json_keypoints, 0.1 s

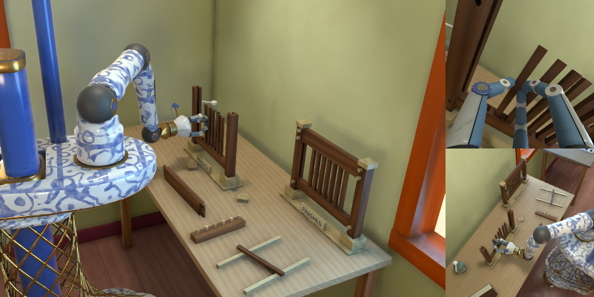R 512 418 883, 96 29 -1, 29 -95 5, 10, tips 0 -18 147, 7 8 144, -7 8 144. Base. Camera -12 -1296 1635, 30 85 -44, 95 -32 4
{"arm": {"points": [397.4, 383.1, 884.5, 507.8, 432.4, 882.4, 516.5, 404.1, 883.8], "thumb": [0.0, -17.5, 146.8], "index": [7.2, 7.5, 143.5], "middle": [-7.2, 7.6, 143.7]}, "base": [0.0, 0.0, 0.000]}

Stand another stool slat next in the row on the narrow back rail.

{"arm": {"points": [397.5, 383.1, 884.2, 509.3, 427.8, 882.3, 515.1, 408.7, 883.3], "thumb": [0.0, -15.0, 144.9], "index": [12.2, 7.0, 144.0], "middle": [-12.2, 7.1, 144.2]}, "base": [0.0, 0.2, 0.000]}
